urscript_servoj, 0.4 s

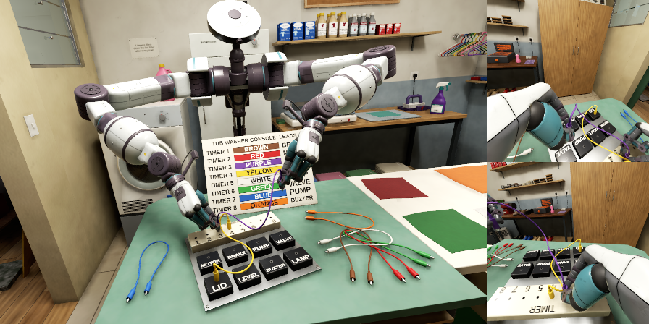R joints 106 57 -114 106 49 -20 91, 721 -165 69, -1 58 -81, 100 -2 -2, 0, tips 22 45 153, 24 71 155, 9 56 79. L joints 117 46 -110 105 60 -31 90, 776 43 217, 1 -57 -82, -100 1 -1, 0, tips 21 -44 152, 24 -71 155, 9 -56 79. Torso joints 510. Base. Camera 1442 -127 536, -93 8 -35, 11 99 -7
servoj([1.8500, 1.0023, -1.9973, 1.8530, 0.8513, -0.3467, 1.5797]) # right
rq_move(255) # right
set_thumb([0.022, 0.045, 0.153]) # right
set_index([0.024, 0.071, 0.155]) # right
set_middle([0.009, 0.056, 0.079]) # right
servoj([2.0446, 0.7962, -1.9249, 1.8320, 1.0529, -0.5424, 1.5768]) # left
rq_move(255) # left
set_thumb([0.021, -0.044, 0.152]) # left
set_index([0.024, -0.071, 0.155]) # left
set_middle([0.009, -0.056, 0.079]) # left
set_torso([0.510])
set_base([0.000, 0.000, 0.0000])

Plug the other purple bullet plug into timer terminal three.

servoj([1.8357, 0.9974, -1.9947, 1.8420, 0.8429, -0.3420, 1.5814]) # right
rq_move(254) # right
set_thumb([0.024, 0.072, 0.142]) # right
set_index([0.029, 0.045, 0.144]) # right
servoj([2.0462, 0.7939, -1.9252, 1.8282, 1.0572, -0.5417, 1.5735]) # left
set_thumb([0.025, -0.063, 0.146]) # left
set_index([0.027, -0.053, 0.147]) # left
set_base([0.000, 0.000, -0.0002])
